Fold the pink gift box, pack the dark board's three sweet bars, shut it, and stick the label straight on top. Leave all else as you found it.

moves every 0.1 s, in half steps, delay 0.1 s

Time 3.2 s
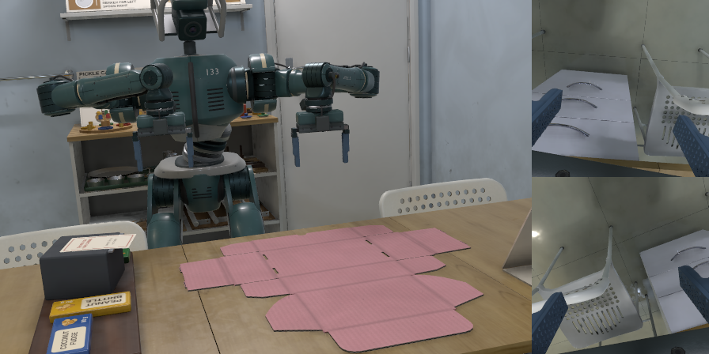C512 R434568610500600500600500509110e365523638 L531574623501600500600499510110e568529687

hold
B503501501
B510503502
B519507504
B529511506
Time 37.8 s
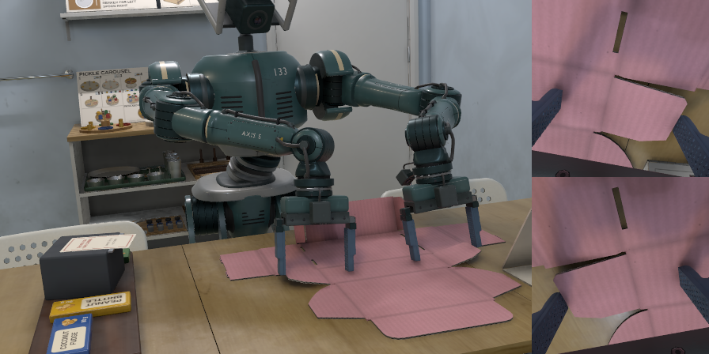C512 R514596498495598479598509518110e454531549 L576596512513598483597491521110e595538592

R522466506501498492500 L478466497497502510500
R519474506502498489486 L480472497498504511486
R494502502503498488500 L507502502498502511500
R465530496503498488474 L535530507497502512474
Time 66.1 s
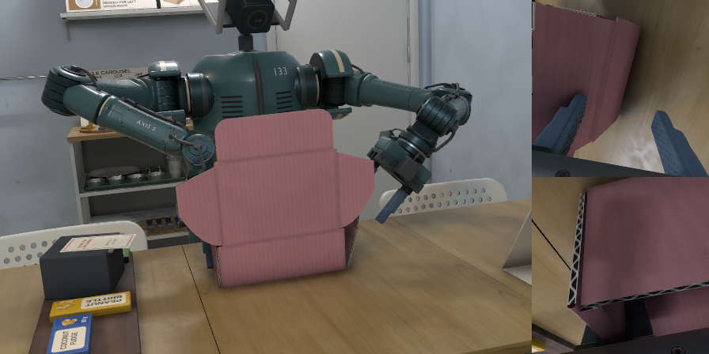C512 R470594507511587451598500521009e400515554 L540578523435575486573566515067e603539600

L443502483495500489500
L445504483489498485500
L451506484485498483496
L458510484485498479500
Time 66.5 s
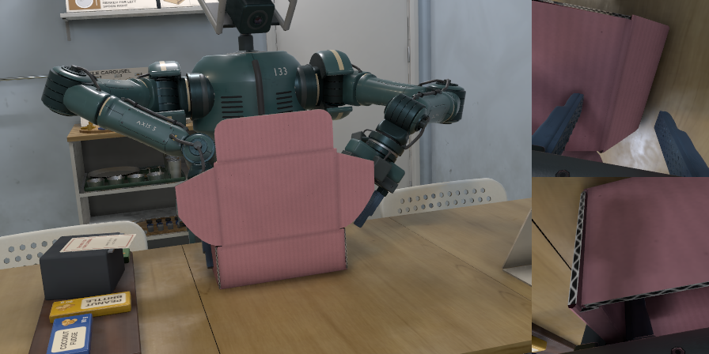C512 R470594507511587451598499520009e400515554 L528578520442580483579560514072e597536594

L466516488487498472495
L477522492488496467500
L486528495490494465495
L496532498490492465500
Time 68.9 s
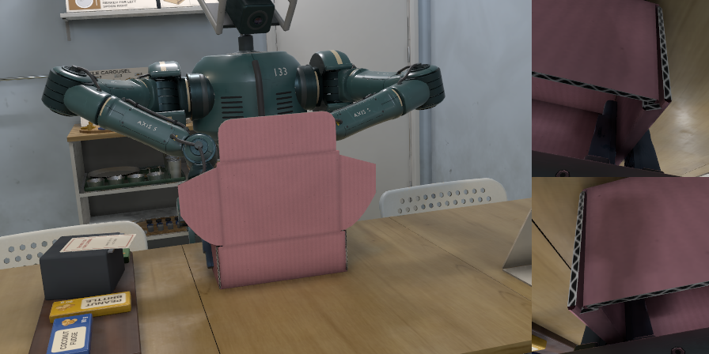C512 R470594507510586451598500521009e400515554 L526592518511587451598500521009e583526582

L499540498
L500552500501500502508
L498550501
L500532500
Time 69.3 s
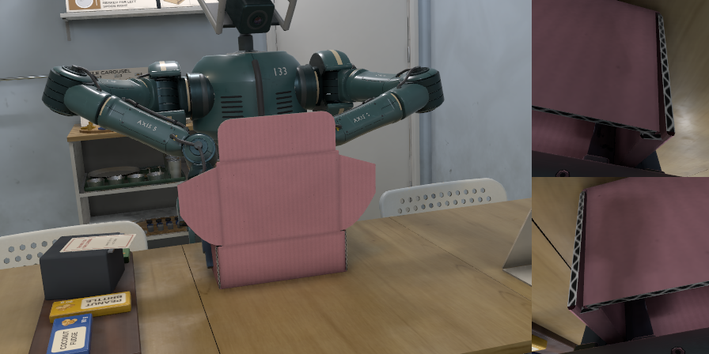C512 R470594507510587451598500521009e400515554 L526595518511586450598500521010e582529582

L499536498
L499540498
L499544498
L499546498
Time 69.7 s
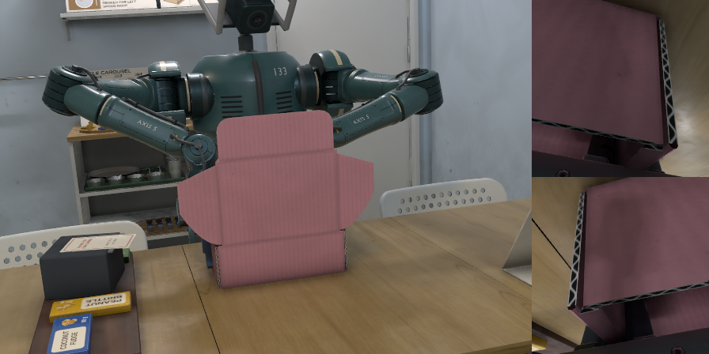C512 R470594507510586451598500520009e400515554 L526596518511587452598499521010e582529581

hold
L500546497
L500544497497500500510
L500538497497500500503
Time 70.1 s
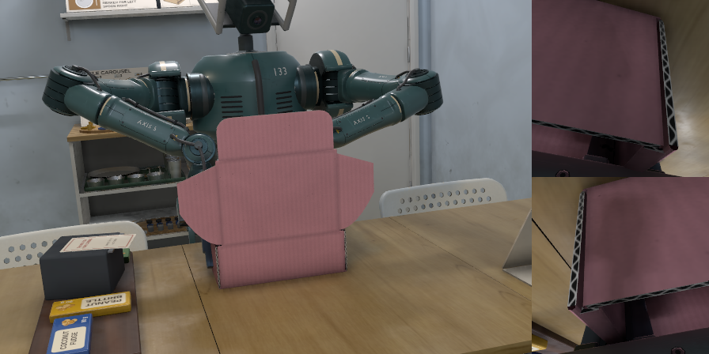C512 R470594507510586451598500520009e400515554 L526596518511587452598500521010e582529581

L500536497
L502538496
L502540496
hold
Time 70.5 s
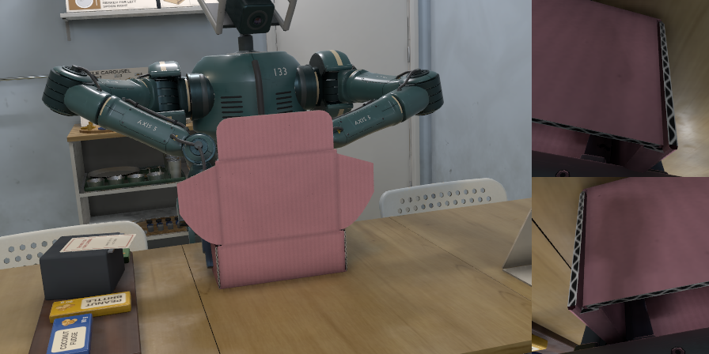C512 R470594507510586451598500520009e400515554 L525597519509588453598501520013e582529582

hold
R500504497500500500500
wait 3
R500504497500500500515 L506508495495498496511
R500502497 L507480492
R500494497500498500500 L506476491
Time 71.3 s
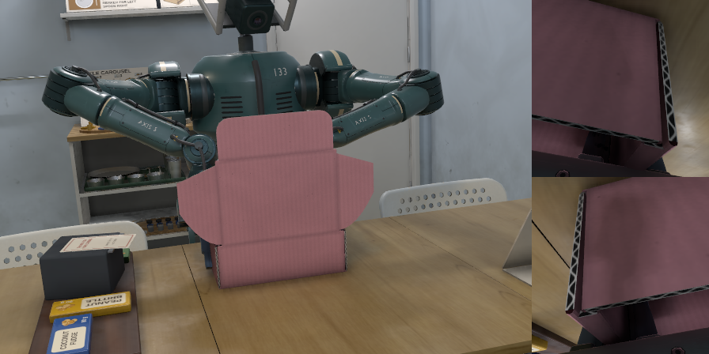C512 R470595507510587451598501520018e400515554 L526596519509588454598500521020e582529582

R501478504 L502478499
R497452522 L498460521
R490426537500498500540 L497430540498500501536e519456513
R479418535501494502500 L505420541506502505500
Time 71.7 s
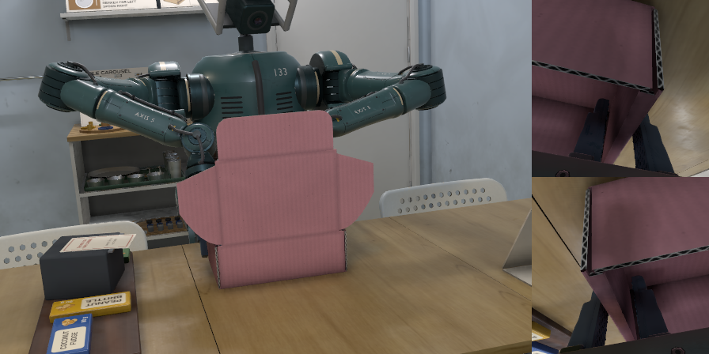C512 R470587510510587451598500521028e398513555 L526588521510587451598500521028e584526582

R468428524504490505500 L515424534515504511500
R466448515506480508500e459474535 L531436532521504515500
R465462513507470510500 L545444534521506515500
R464474512508466511500 L555456534519506513500
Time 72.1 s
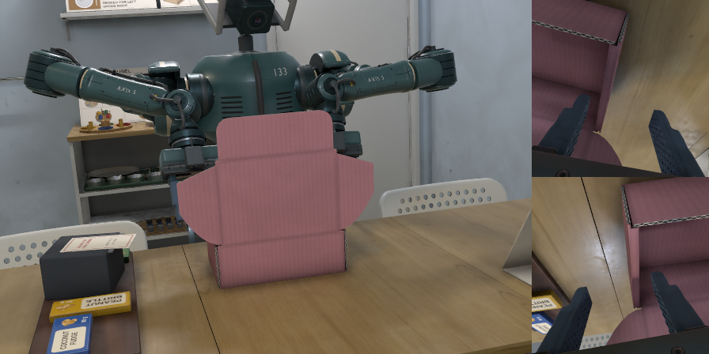C512 R463573515513588455594503533064e389506563 L530572528502592461598506519060e591518588

R461480511508464511500 L562464534521504515500
R460484510508464511500 L568468535521504515500
R458488511507464512500 L564472533518504514500e542494551
R458490511507466512500 L539484519510502507500e525496531
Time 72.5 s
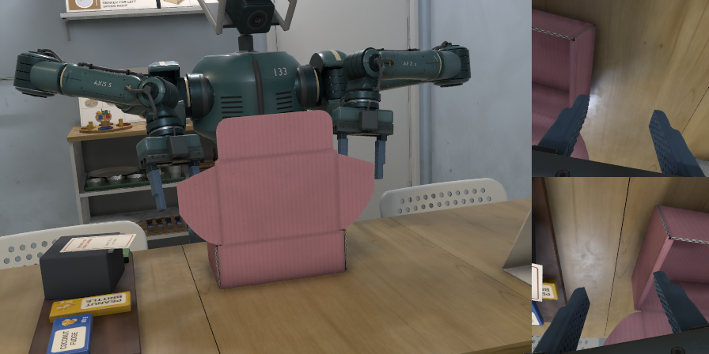C512 R455568518516592464582508557064e381506570 L544564536490596474598515517060e603517599

R457492512508466511500 Le506498508
R457494512508466511500 L500502500
R455494513508464511500
R455494510507464512500
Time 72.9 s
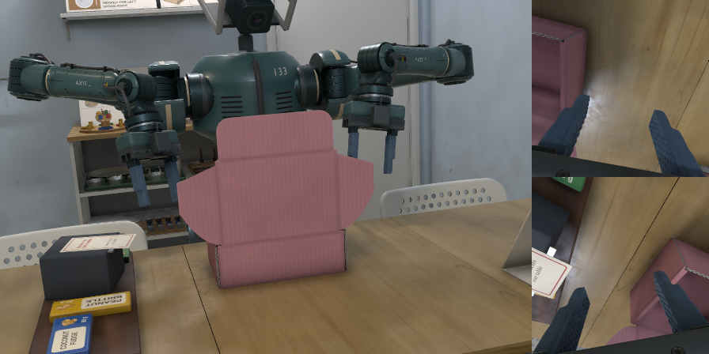C512 R447567520517595472566510574064e375508575 L547563538488597477597516517060e606516603

R455498510507466512500
R457498512508466511500
R457498512508466511500
R457500512508466511500
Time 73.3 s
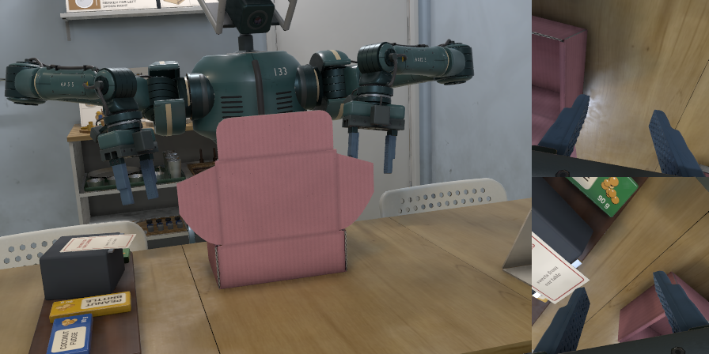C512 R437566522515597482543510590064e371511579 L547563538488597477597516517060e606516603

R455500510508464511500e491500514
R455502510507464512500
R457506512507466512500
R457510512508466511500
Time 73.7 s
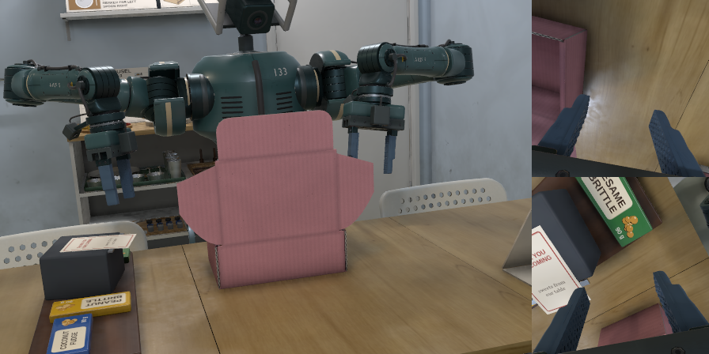C512 R426566525509599491514507599064e368512582 L547563538488597477597516517060e606516603

R458516511508466511500
R464524509505466511500
R469536508505468511500
R476562505505480506500
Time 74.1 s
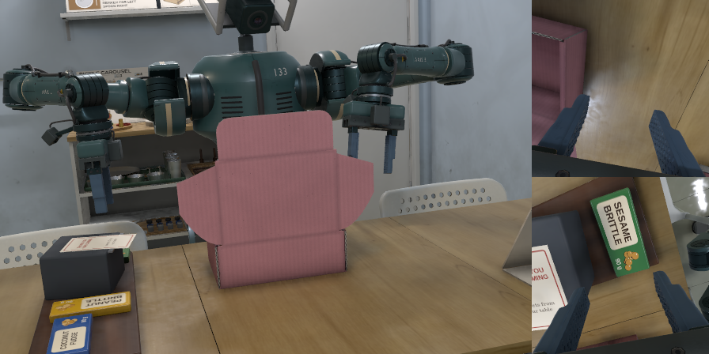C512 R418570527503600498488502599064e367514584 L547563538488597477597516517060e606516603

R484582505502492503500
R490558503
hold
R500500500
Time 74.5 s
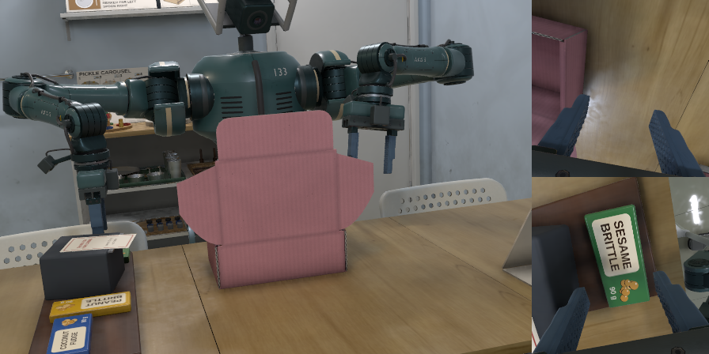C512 R414583528500600500481500598064e366518584 L547563538488597477597516517060e606516603

hold
R500506500
R494534499500502500500
R490560500
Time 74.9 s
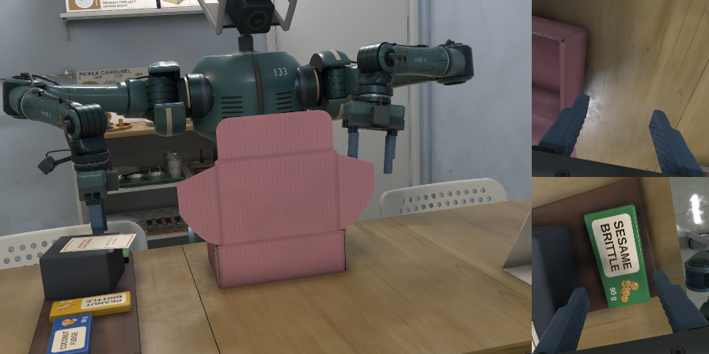C512 R414584528500600500482500598064e366518585 L547563538488597477597516517060e606516603

R493562500500502500500
R497546500
R500524500
hold
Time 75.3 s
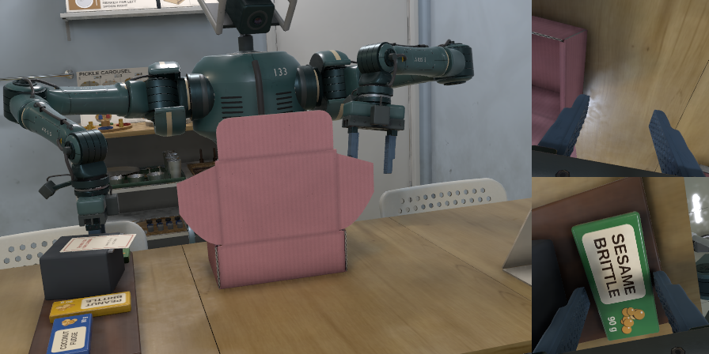C512 R413595528500600500483500599064e366520583 L547563538488597477597516517060e606516603

hold
R500498500500500500483
hold
R500500500
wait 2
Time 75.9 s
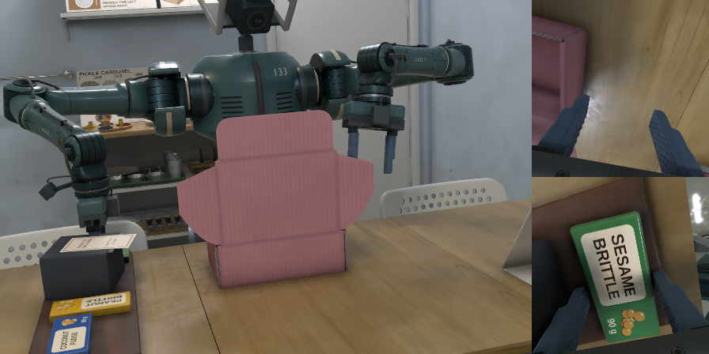C512 R413596528500600500483500599064e366521583 L547563538488597477597516517060e606516603

hold
hold
hold
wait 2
R500458500500500500490
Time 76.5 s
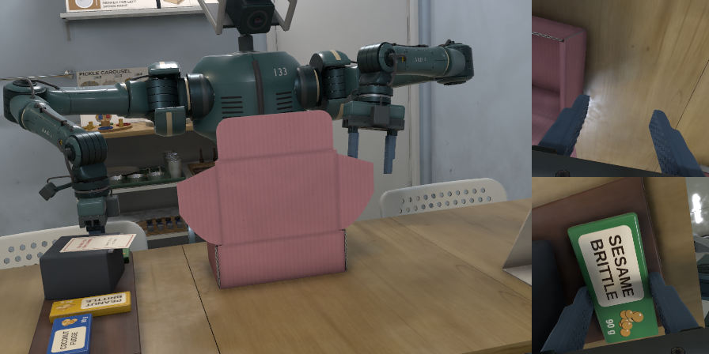C512 R413596528500600500483500599054e366521583 L547563538488597477597516517060e606516603

R500414500
R500394500
R506402498
R533424488 L500500500
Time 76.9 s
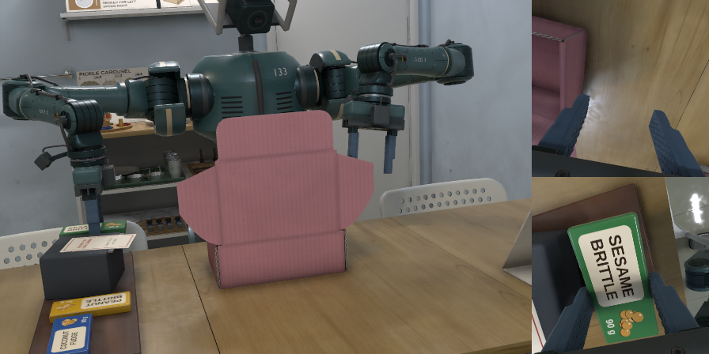C512 R413578528500600500483500599054e365519586 L547563538488597477597516517060e606516603

R565448477
R586474469500498500500
R594492466
R595502467e564474435
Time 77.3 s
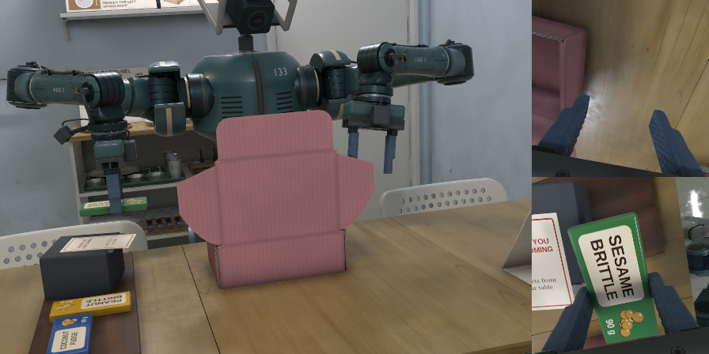C512 R428569523500600500482500598054e372513577 L547563538488597477597516517060e606516603

R596504472e569476439
R598504475500498500500e573480444
R600504481e574488448
R601504488499498498500e577488453
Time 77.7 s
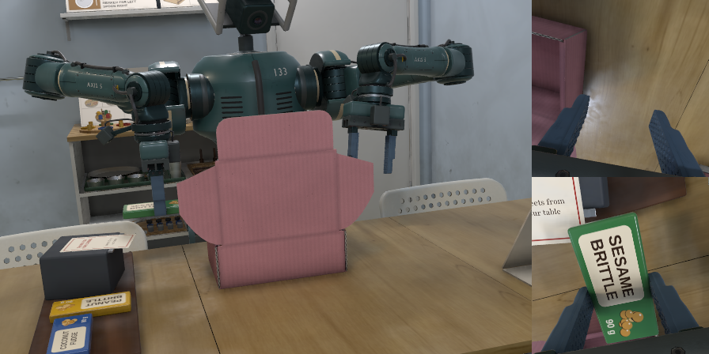C512 R449570517500600500482500598054e387507563 L547563538488597477597516517060e606516603

R601502495
R600502504499498498500
R602502510
R600502511e578494475
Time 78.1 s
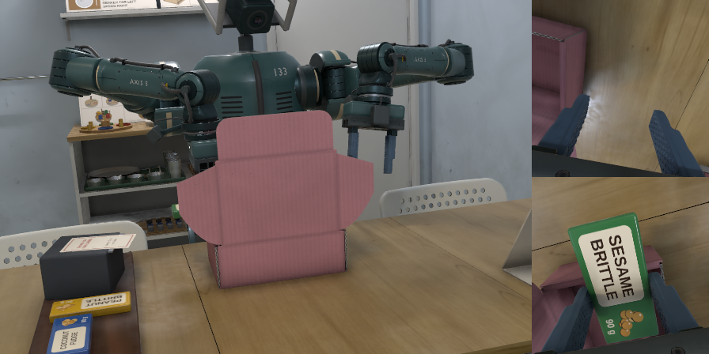C512 R468570516500600500480500598054e404506554 L547563538488597477597516517060e606516603

R598508512500498500500e582496480
R592524514e579508482
R581538515e568518485
R548526507e541512492
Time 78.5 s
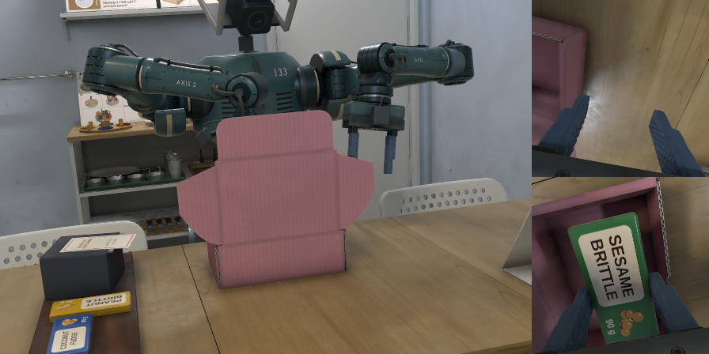C512 R492574520500600500479500598054e422506549 L547563538488597477597516517060e606516603

R516508501
hold
hold
hold
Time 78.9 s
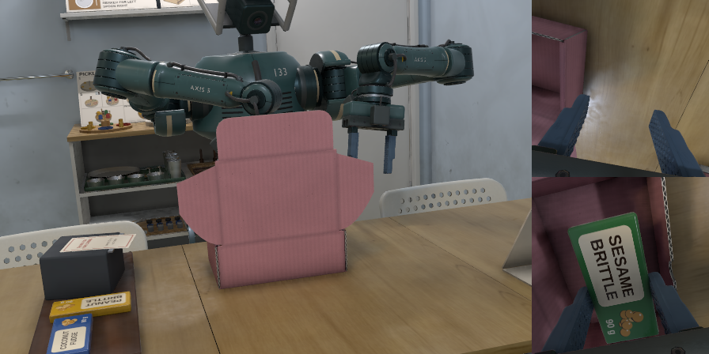C512 R496576520500600500479500598054e428508548 L547563538488597477597516517060e606516603

hold
hold
R497498500
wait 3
R506500498
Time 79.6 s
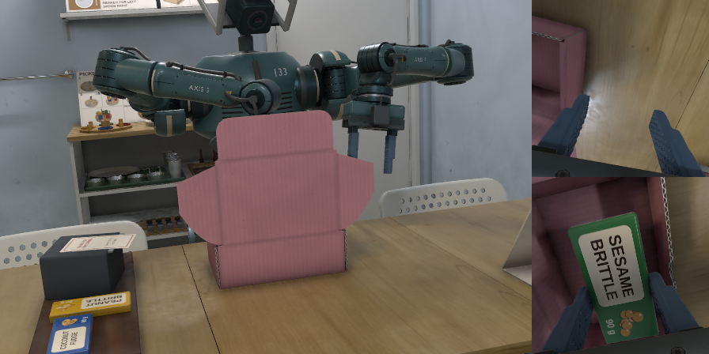C512 R495576520500600500479500598054e427508548 L547563538488597477597516517060e606516603

R512508496500502500500
R509538496
R503568498
R500580500e507536492
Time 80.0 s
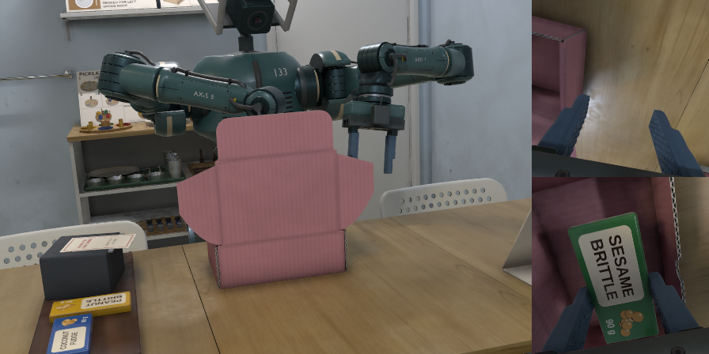C512 R497580520500600500480500598054e429510548 L547563538488597477597516517060e606516603

R500572500e508532494
R500554500e506528495
R500538500500500500513e503520498
R500518500e500508500
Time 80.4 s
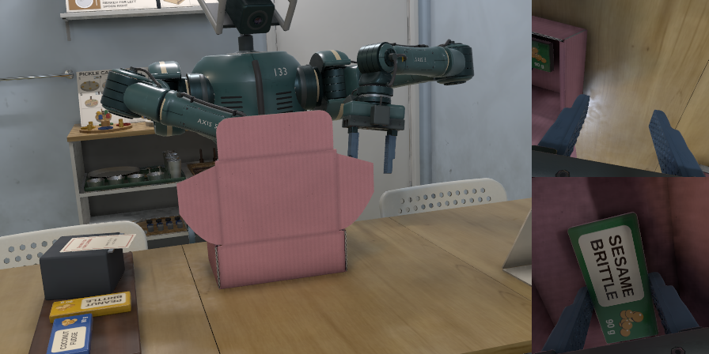C512 R497596519500600500480500598055e431517546 L547563538488597477597516517060e606516603

hold
hold
R500494500
R500466500
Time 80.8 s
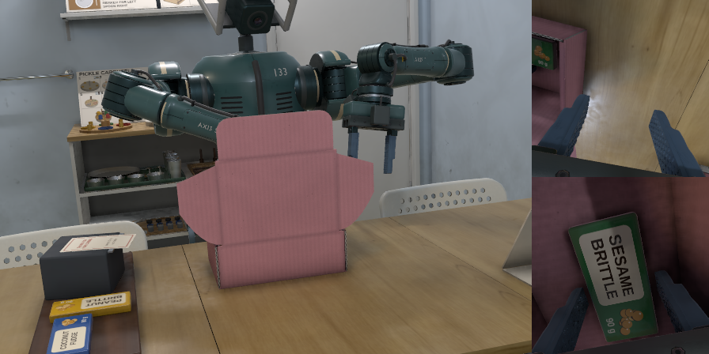C512 R497597520500600500480500598067e431518546 L547563538488597477597516517060e606516603

R500434500
R497410500e484454509
R490404500e485448511
R473410497497500500500e466450515
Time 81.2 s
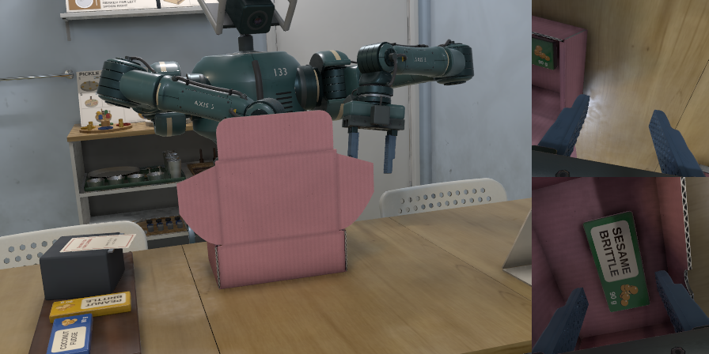C512 R496582519500600500480500598067e429512547 L547563538488597477597516517060e606516603

R452422493494500499500e450458517
R427446489494500499500e430472519
R411472486494500499500e417488522
R402492485494500499500e412500525
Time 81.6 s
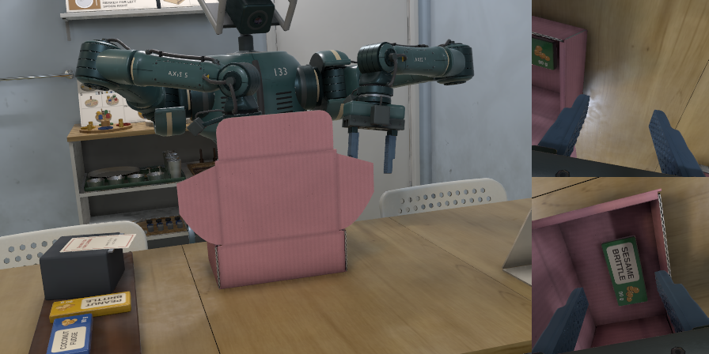C512 R484568518501600496480504598067e419503551 L547563538488597477597516517060e606516603

R401500483494500499500e415502530
R401504481493500500500
R402502475492500499500
R403502469494500499500
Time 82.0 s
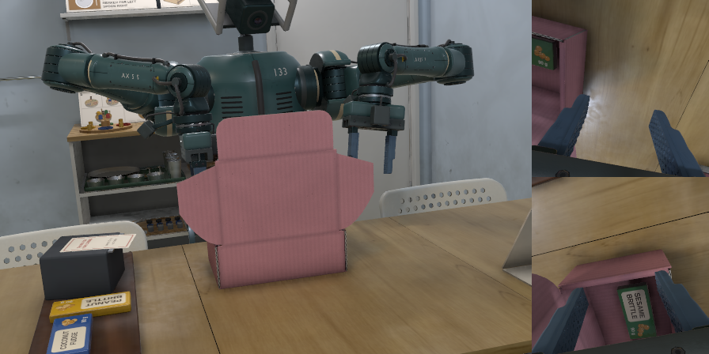C512 R463567514502600490480510598067e400504557 L547563538488597477597516517060e606516603

R407502464494500499500
R409502457494500499500e454512529
R413500450493500500500e468510521
R422498441493500500500e479512513
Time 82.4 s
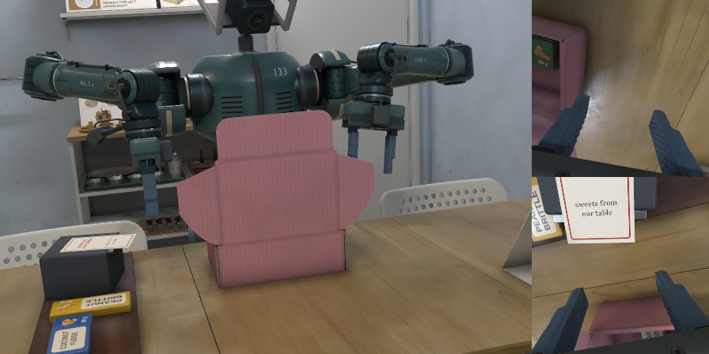C512 R445568507504599487480514597067e387508563 L547563538488597477597516517060e606516603

R430498432494500499500e494510502
R448494419492500499500e513506488
R464492414492500499500e531504475
R484496445
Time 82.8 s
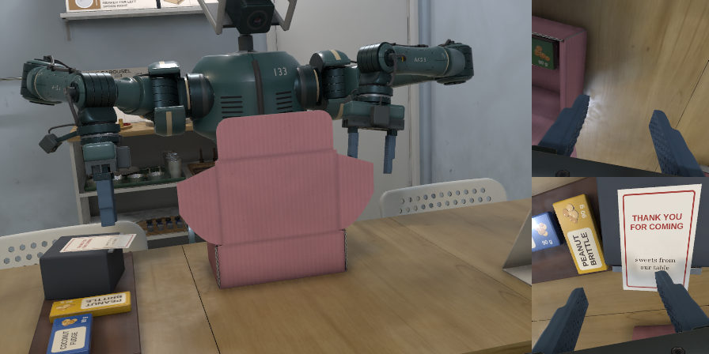C512 R429567489505598481480520596067e386510564 L547563538488597477597516517060e606516603

R497498480
hold
hold
hold
